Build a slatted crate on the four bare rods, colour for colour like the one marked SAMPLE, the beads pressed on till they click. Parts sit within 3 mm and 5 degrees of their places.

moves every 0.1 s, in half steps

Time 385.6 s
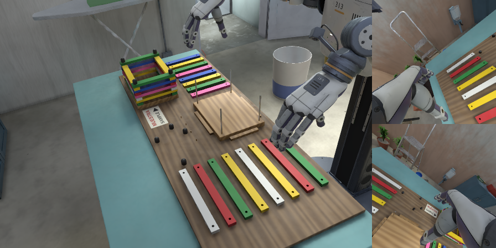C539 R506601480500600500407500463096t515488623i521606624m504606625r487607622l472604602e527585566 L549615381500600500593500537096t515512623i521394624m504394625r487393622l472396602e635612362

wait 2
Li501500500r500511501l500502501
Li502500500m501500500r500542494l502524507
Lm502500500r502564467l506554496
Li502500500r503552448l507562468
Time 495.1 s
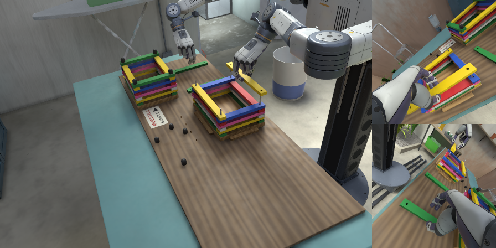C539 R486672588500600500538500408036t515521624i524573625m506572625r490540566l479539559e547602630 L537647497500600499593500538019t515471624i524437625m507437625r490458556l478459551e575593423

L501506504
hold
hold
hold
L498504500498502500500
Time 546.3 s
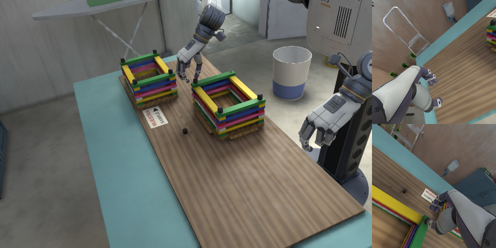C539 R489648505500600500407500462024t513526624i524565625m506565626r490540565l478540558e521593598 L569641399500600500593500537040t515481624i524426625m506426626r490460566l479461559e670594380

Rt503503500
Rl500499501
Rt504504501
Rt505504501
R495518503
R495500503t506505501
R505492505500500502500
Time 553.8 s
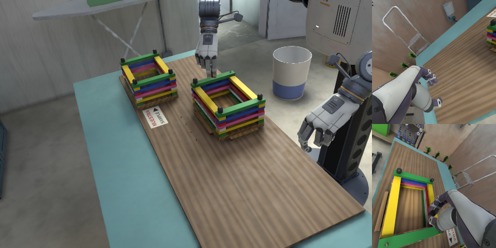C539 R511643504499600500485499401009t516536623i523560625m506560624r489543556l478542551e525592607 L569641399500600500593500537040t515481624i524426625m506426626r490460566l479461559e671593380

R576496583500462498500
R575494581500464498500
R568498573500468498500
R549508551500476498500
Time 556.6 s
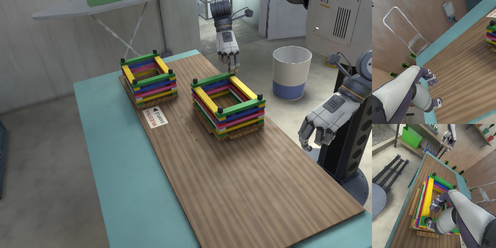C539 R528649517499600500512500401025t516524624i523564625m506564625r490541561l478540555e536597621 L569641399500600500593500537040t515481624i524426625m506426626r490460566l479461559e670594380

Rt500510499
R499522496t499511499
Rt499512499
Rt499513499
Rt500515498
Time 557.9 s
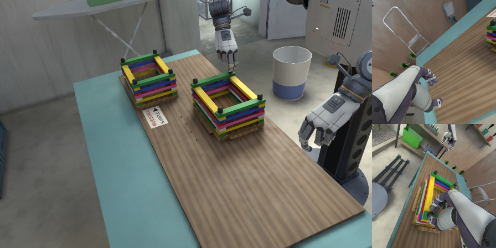C539 R528650521500600500512500401014t515535623i523564625m506564625r490541563l478540556e540598624 L569641399500600500593500537040t515481624i524426625m506426626r490460566l479461559e671594380

R499524498t500495502i500497501m500496501r500499504l501499504
Rt500498501
Ri500496500
Rt500505499i500497499m500498499
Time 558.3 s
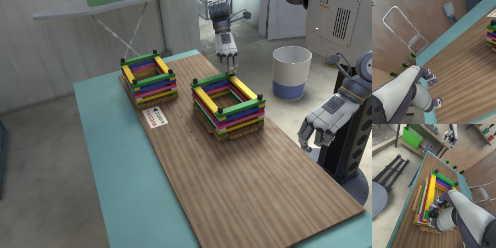C539 R528653521500600500513500401015t515531625i523562626m506561626r490540566l479539560e539598624 L569641399500600500593500537040t515481624i524426625m506426626r490460566l479461559e670594380

Rt501514496i499494498m500495497r500501498l500501498
Rt502521493i499491497m500491496r500500497l501500497
Rt501516495i499493498m500492497l501500497
R500496500r500500497l501501497
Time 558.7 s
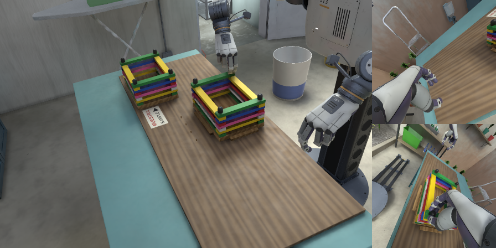C539 R528653521500600500512500401009t516535624i524559625m506560625r490540563l479539557e540598624 L568641399500600500593500537040t515481624i524426625m506426626r490460566l479461559e670594380

R500494500t500514495r500500497l501501497
Rt500512496i499494498m500494497
Rr500500497l500500498
Rl500500498
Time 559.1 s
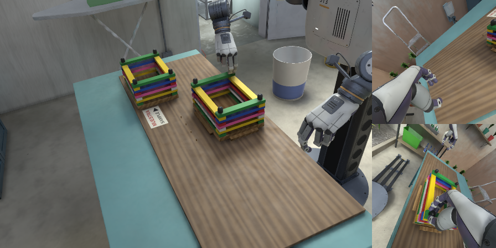C539 R528652521500600500512500401009t516535624i524560625m507561625r490540560l479540554e540598624 L568641399500600500593500537040t515481624i524426625m506426626r490460566l479461559e670594380

Rm499493497r500501497l500500498
hold
Rt500506498i499497499m500497499r500500499
R500498500t501500500i499500500m501500500r500499501l500500501
R500490500t500498500i500502500m501503500
R499470504t500496500i500504500m500504500
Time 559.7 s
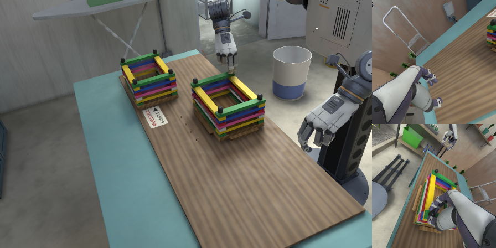C539 R528652521500600500512500401013t516534624i523561625m507562626r490540559l478540553e540598624 L568641399500600500593500537040t515481624i524426625m506426626r490460566l479461559e670594380

R489452518t499489500i501511500m500511500r500500502l500500502
R477440542t499477500i500522500m500521500l500499504
R463438567t499474500i500525500m500524500r500501504
R454442583r500501504l501500504
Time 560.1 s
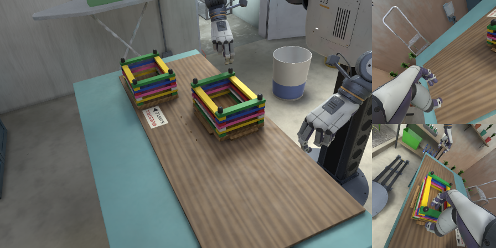C539 R523641528500600500512500401052t515514625i524581626m507581626r490540561l478539556e545596629 L568641399500600500593500537040t515481624i524426625m506426626r490460566l479461559e670594380

R451448589l501500502
R451454589i500502500r500500502l501500502
R459462574r500500502l500500501
R467470556
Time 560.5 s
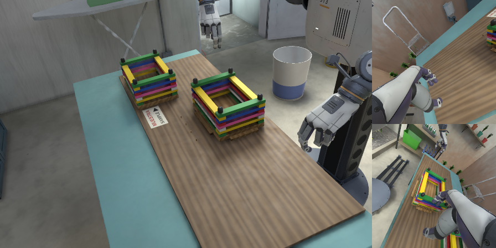C539 R514631545500600499512499401070t515504624i524589625m507590625r490540565l479539559e554595635 L569641399500600500593500537040t515481624i524426625m506426626r490460566l479461559e671594380

R481482534
R490492516
hold
R500500500
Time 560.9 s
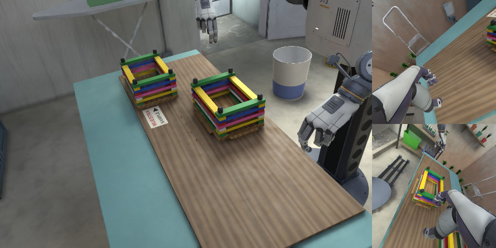C539 R512629550500600500513500401070t515504624i524589625m507590625r490541566l479539559e555595636 L569641399500600500593500537040t515481624i524426625m506426626r490460566l479461559e670594380

hold
hold
hold
hold
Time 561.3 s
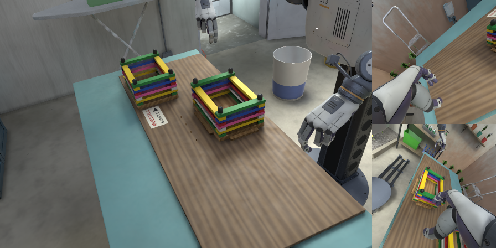C539 R512629550500600500512500401070t515504624i524589625m507590625r490541566l479539559e555595636 L569641399500600500593500537040t515481624i524426625m506426626r490460566l479461559e670594380

hold
hold
hold
hold
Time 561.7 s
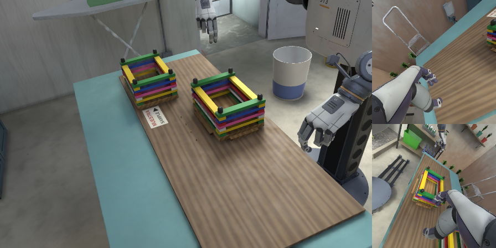C539 R512629550500600500512500401070t515504624i524589625m507590625r490541566l479539559e555595636 L568641399500600500593500537040t515481624i524426625m506426626r490460566l479461559e670594380

done
